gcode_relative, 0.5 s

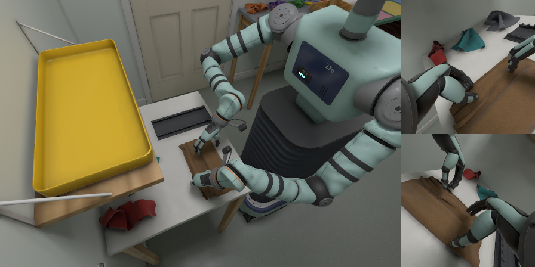R 459 -26 49, 2 12 -99, 100 7 3, 68, tips 12 -1 105, 18 79 105, 3 80 105. L 527 72 39, -23 -37 -90, -96 20 17, 17, tips 13 -25 105, 18 -54 105, 3 -54 105. Base. Camera 673 336 709, -26 -53 -80, -91 40 3

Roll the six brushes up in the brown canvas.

T1 G91 G1 X12.6 Y-0.1 Z-2.8 A3.5 B3.6 C0.8 S47.3
T1 M100 (thumb) 0.2 4.5 0.2
T1 M100 (index) -0.1 -4.5 0.1
T1 M100 (middle) 0.0 -6.0 0.1
T2 G91 G1 X-6.9 Y1.0 Z0.0 A0.8 B0.6 C0.8 S43.0
T2 M100 (thumb) 0.0 6.8 0.0
T2 M100 (index) 0.0 -7.0 0.0
T2 M100 (middle) 0.0 -6.5 0.0
